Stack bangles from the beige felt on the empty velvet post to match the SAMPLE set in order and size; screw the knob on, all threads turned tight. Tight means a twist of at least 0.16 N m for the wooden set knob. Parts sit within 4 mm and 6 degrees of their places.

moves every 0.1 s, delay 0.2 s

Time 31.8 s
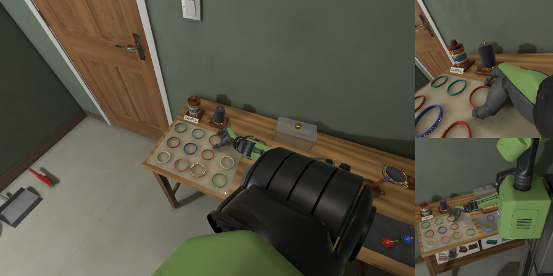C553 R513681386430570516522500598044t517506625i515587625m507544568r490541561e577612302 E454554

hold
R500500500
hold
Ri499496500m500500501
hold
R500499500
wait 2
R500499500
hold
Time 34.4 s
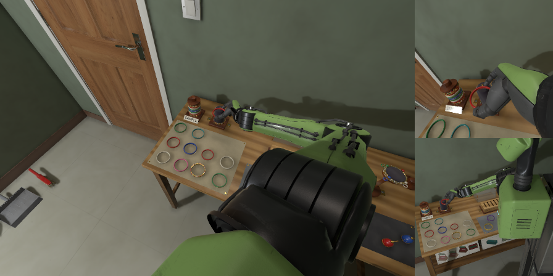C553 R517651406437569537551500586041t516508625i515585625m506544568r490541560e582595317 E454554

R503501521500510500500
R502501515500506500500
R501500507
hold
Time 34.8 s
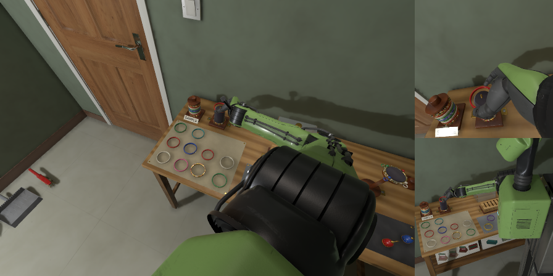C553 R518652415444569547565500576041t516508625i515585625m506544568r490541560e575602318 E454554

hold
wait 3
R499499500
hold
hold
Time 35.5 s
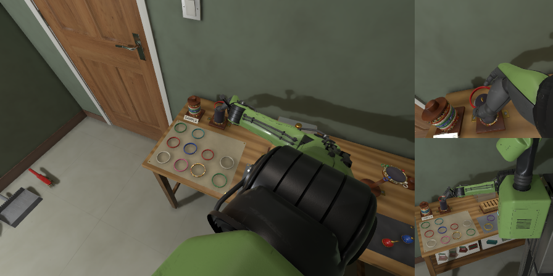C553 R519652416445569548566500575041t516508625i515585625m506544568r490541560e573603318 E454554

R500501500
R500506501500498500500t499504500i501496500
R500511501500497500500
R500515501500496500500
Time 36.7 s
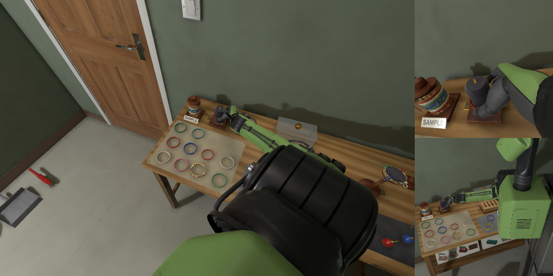C553 R518671417439569540555500584041t515508625i515585625m506544568r490541560e565612315 E454554

hold
R501500500500500499500
hold
hold
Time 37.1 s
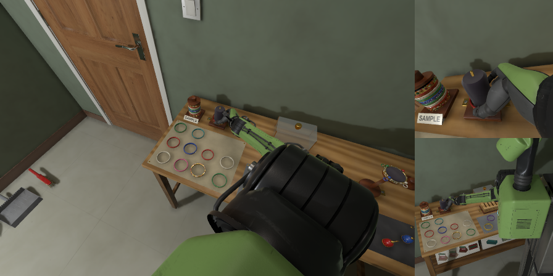C553 R518675417438569539554500584041t516508625i515585625m506544568r490541560e562614315 E454554

Rt501503500i500497500
Rt500501500i500499500
Rt500499500i500501500
Rt499498500i500502500
Rt500497500i500504500
Rt500496500i500504500
Rt500498500i500504500m500500502r500500502
Rt499498500m500500504r500499504
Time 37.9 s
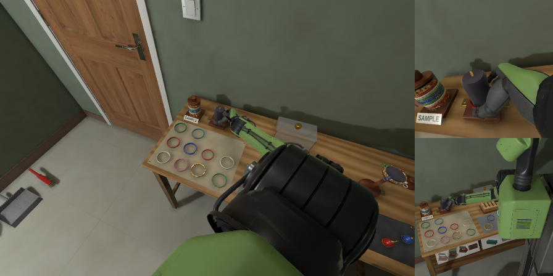C553 R518675417439569539554500584044t516506625i515587625m506544568r490541560e562614315 E454554

Rm500500504r500499504
Rm500500503r500499504
Rm500500502r500500502
hold
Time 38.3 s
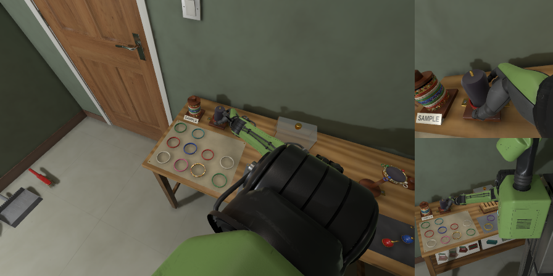C553 R518675417439569539554500584049t515503625i515591625m506544572r490540563e562614315 E454554

Rm500500501r500500501
R501499499t500498500i500502500
R506496496500499500500
R513492492500498500500
R522487486501496500500
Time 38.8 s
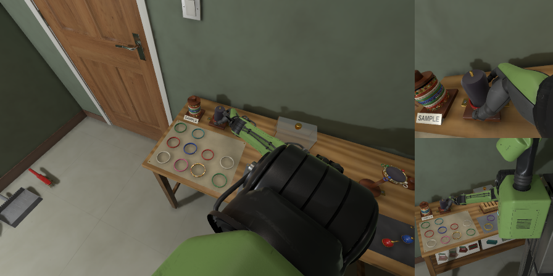C553 R519674417439569539554500584050t515502625i515592625m506544574r490540566e562614315 E454554

R528485481500492500500
R527487479500488501500
R522491480500484501500
R517495481500482500500
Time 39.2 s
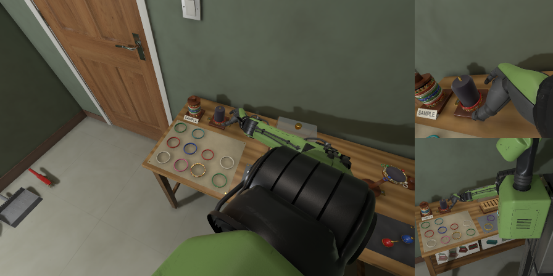C553 R528669410436569534546499589052t515501625i515592625m506544574r490540566e575606313 E454554

R514497480500482500500
R513499479499483500500
R513500477499483500500
R510501475500482500500
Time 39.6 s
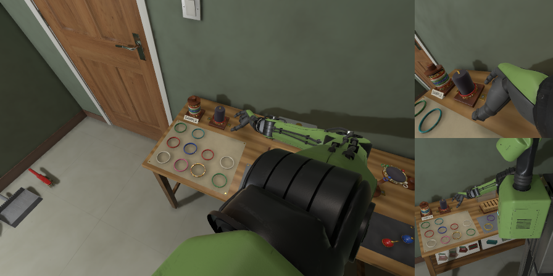C553 R536667400429569514519500598052t515501625i515592625m506544574r490540566e586593314 E454554

R507501471500482501500
R503502468500482501500
R500502464500483500500
R498503460499483501500
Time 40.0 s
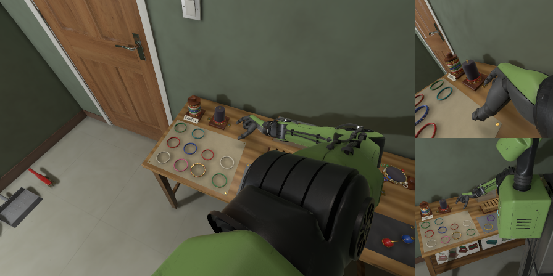C553 R539668389427568498496500600052t515501625i515592625m506544574r490540566e589590313 E454554

R497503457499483501500
R496503455500483501500
R496503457500485501500
R497502466499489501500
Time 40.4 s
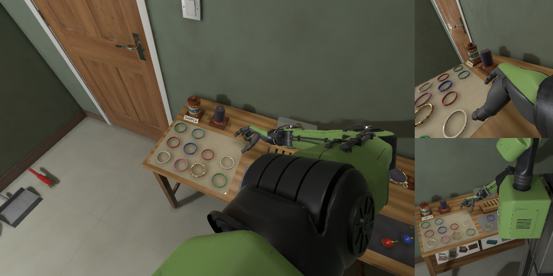C553 R538669371429568480472500596052t515501625i515592625m506544574r490540566e592587310 E454554

R498500476499492500500
R499500488
hold
hold
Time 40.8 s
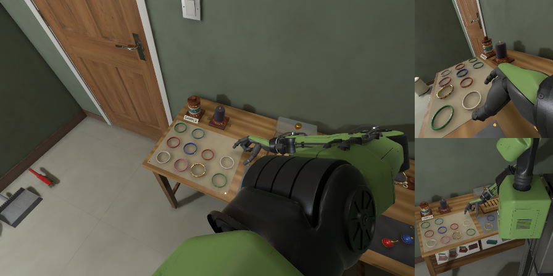C553 R537670358433567469458500591052t515501625i515592625m506544574r490540566e595584308 E454554

hold
R494501499
R487503497501502499500
R479507495501504497500
R474509493502506496500
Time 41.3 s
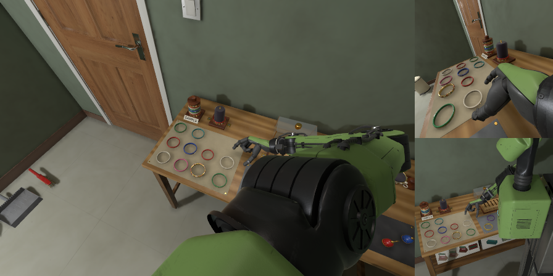C553 R536670357433567469458500591052t515501625i515592625m506544574r490540566e595584307 E454554

R477515493502510496500
R484518494501513497500
R492517496500511499500
R497513499501508500500
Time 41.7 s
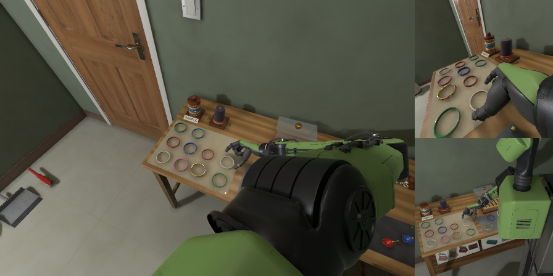C553 R527674355434571476466500594052t515501625i515592625m506544574r490540566e595588304 E454554

R500508500
hold
Ri500499500
Rt499503500i500495500m500500499r500501498
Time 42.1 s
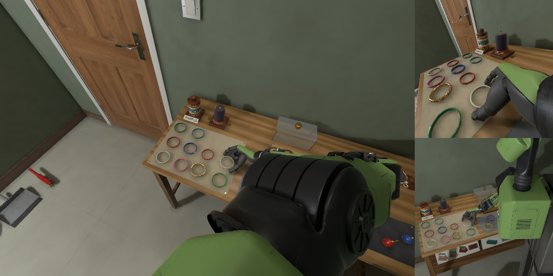C553 R525680355432572485478500598052t517501625i516592625m506544574r490540566e594595298 E454554

Rm500500497r500500497
Rt499504500
Rt498505500i499496500m500500497r500500497
Ri499495500m500500497
Rt498505500r500501498
hold
Rt499505500i500495500
hold
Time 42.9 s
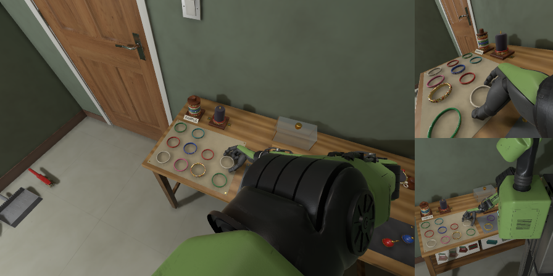C553 R525680355432572485478500597046t517505625i515587625m507544569r490541561e594596298 E454554

R501500499
Rt498504500i500495500r500500499
hold
R501499499
R501499499500500499500
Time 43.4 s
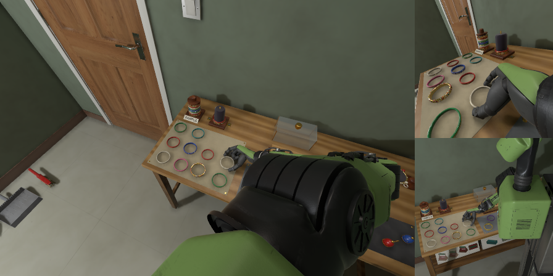C553 R525680355432572485478500597042t517507625i516585625m507544569r490541561e594596298 E454554

R501499500t499505500
R500499500500499500500
R500499500
R500499500
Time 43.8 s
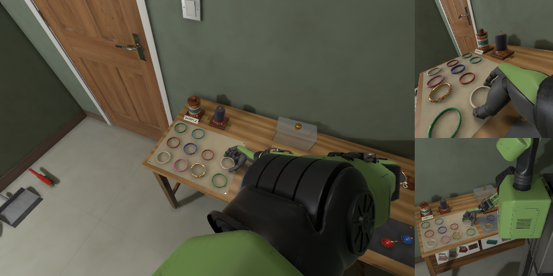C553 R525681355433572485478500598041t516508625i516584625m507544569r490541560e594596297 E454554

R500499500500499500500
hold
R500499500
R500496501499498500500
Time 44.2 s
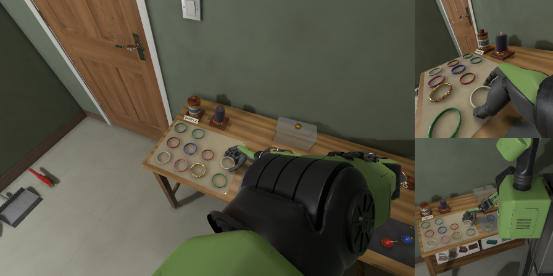C553 R525680355432572484477499597041t516508625i516584625m507544569r490541560e594595298 E454554

R499490503500495500500t502504500i500496500
R498481512500493500500
R497474522500493500500
R496473534499498501500
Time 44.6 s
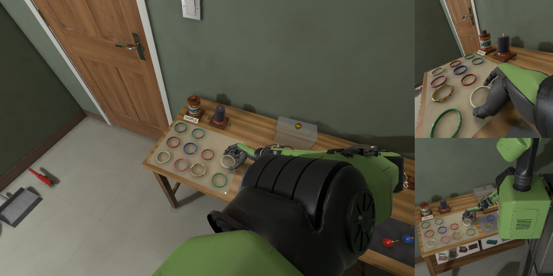C553 R525675357434572480471500596041t517508625i515584625m507544569r490541560e595590303 E454554

R495476543500505501500
R494477547500510501500
R494477547500513500500
R495478546500515500500
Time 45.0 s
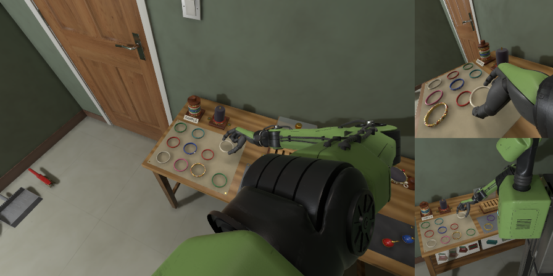C553 R523666371433571481473500596041t517508625i515584625m507544569r490541560e593584312 E454554

R495480543501517501500
R496483537501518501500
R496486529500518500500
R497490522500518500500
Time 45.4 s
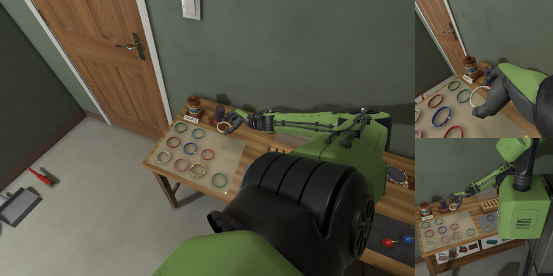C553 R521657391430571496495500600041t517508625i515584625m507544569r490541560e590581319 E454554

R497493517501518500500
R497496512501519500500t499504500
R497498509500519500500
R498498507500518500500
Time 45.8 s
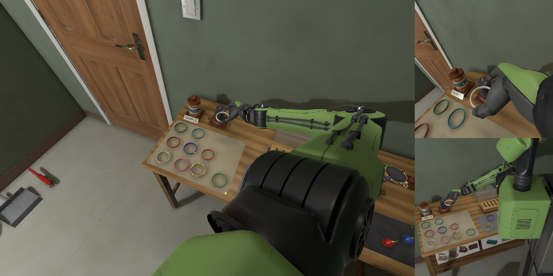C553 R520653401431571515521500598041t517508625i515584625m507544569r490541560e588581321 E454554

R498498506500518500500
R497498508500518500500
R497499511500518500500
R497499517500517500500
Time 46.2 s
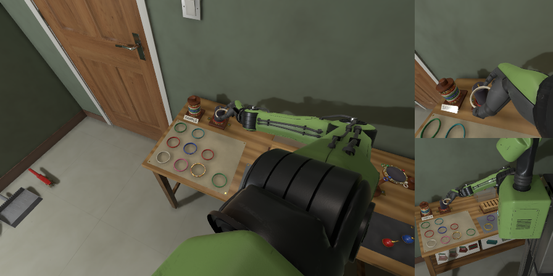C553 R519652405439571535550500586041t516508625i515584625m507544569r490541560e584591318 E454554

R496498523500515500500
R495498523500511500500
R496499519500507499500
R499499511
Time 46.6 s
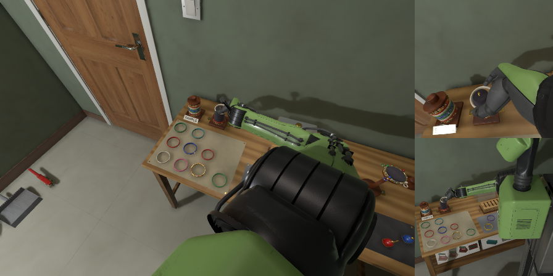C553 R518651414448571548568500574041t516508625i515584625m507544569r490541560e574603318 E454554

R501498504500501500500
R501499501
hold
hold
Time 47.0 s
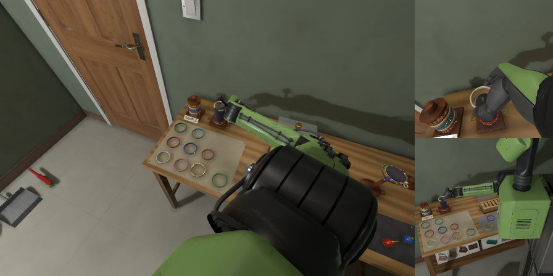C553 R518651417449571549570500572041t516508625i515584625m507544569r490541560e571605319 E454554

R500504501500499500500
R500509501500497500500
R500514501500495500500
R500517501500494500500
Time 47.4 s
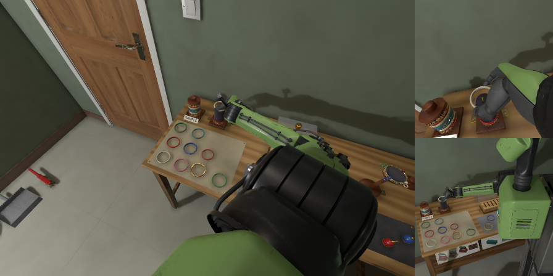C553 R518653417449571549569500572041t516508625i515584625m507544569r490541560e571605319 E454554

R500520501500494500500
R500522500500494500500
R500525500500494500500
R501527500500494500500
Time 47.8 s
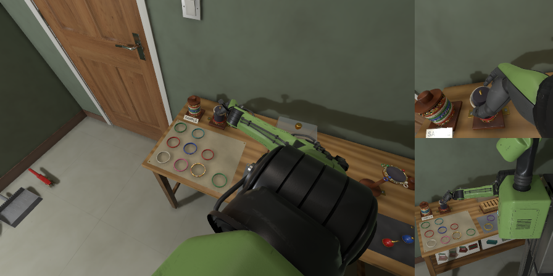C553 R518661417445571544563500578041t516508625i515584625m507544569r490541560e569608317 E454554

R500523501500496500500
R500517501500498500500
R500508500500499500500t501504500i499496500
hold
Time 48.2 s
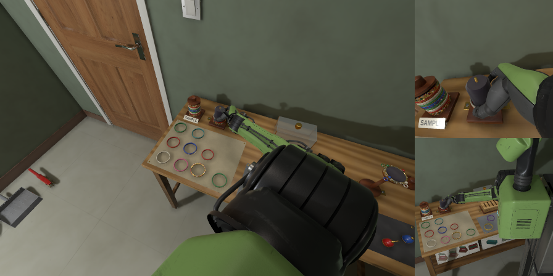C553 R518671417442571540557500582041t516508625i515584625m506544568r490541560e564612316 E454554

R500500500
R500500500
Rt500503500i500497500
Rt500501500i500499500
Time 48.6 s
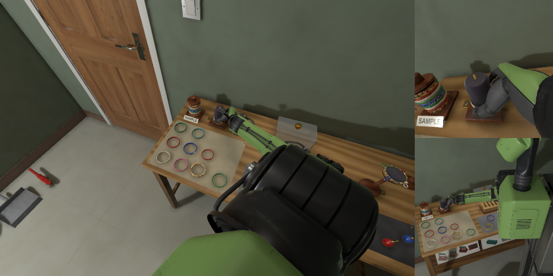C553 R518672417441571540556500583041t517508625i514584625m506544568r490541560e562613316 E454554

Rt500499500i500501500
Rt500498500i500502500
Rt500496500i500504500
Rt500495500i500505500
Rt500498500
hold
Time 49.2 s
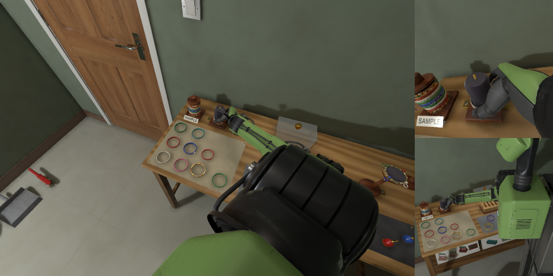C553 R518672417442571540556500583047t517504625i514588625m506544568r490541560e562613316 E454554

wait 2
R507497495500499500500t499498500i500502500m500500502r500500502
R515493489500498500500i501502500m500499504r500499504
R522490481501494500500m500500505r500499505
R524489475500489500500t499499500
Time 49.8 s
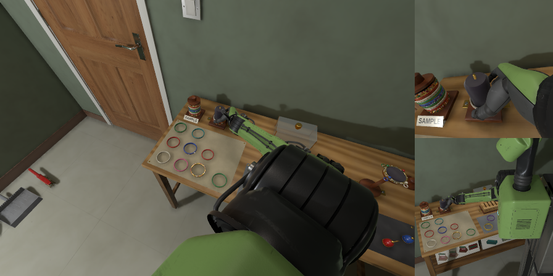C554 R519672416441571539556500583049t517503625i514591625m506544569r490541561e564612315 E454554

R517492473500485500500
R509496474500482501500
R503499474500481501500r500500501
R501500474500481501500
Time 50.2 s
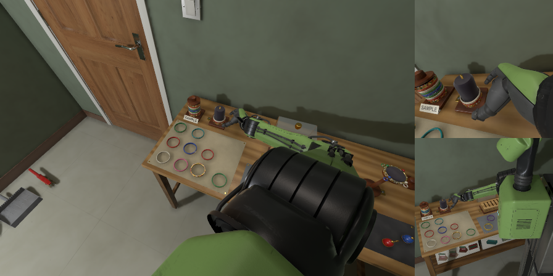C553 R527668407437571531544499590051t515501625i515592625m506543574r490540565e579602313 E454554

R501501472500481501500
R501501471500482500500
R501500470500482500500
R500500468500481501500
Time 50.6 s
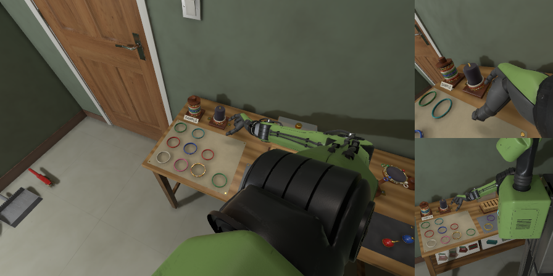C553 R528668395430570512517500599051t515501625i515592625m506544574r490540566e587594312 E454554

R500501465500481501500
R500501462500482501500
R499500458499482501500
R499500455499481501500
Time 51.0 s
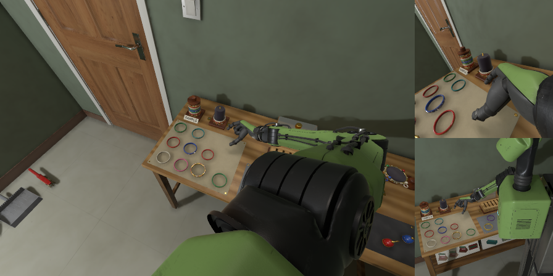C553 R528669381429570493490500599051t515501625i515592625m506544574r490540566e591589311 E454554

R499501451500482501500
R500501448500482501500
R500501448499484501500
R499500452499487501500
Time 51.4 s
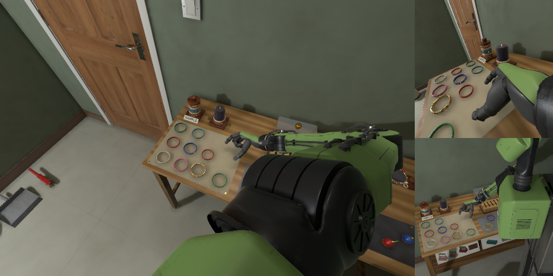C553 R528669358433569471460500592051t515501625i515592625m506544574r490540566e595584308 E454554

R499500462499491500500
R499499474499494500500
R500499487500497500500
hold
